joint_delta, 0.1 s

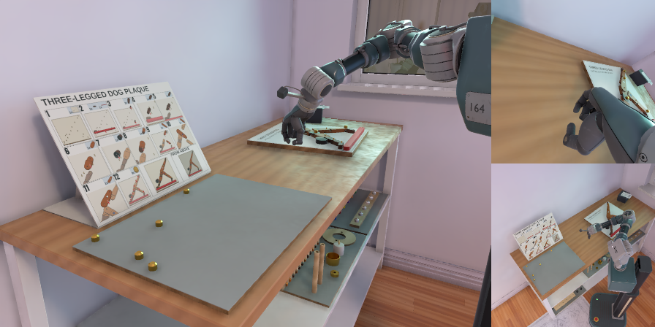R joints 68 112 -90 127 49 -75 110, 270 -525 67, 3 9 -100, 14 -99 -8, 12, tips 17 28 106, 18 66 107, 7 44 74, -10 40 66, -21 39 59. Torso joints 651. Base. Camera 702 527 368, -25 -92 -31, -97 26 0

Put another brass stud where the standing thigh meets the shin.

R502388534494497422536499t500500500i500500500m500500500r500500500l500500499 B500500500
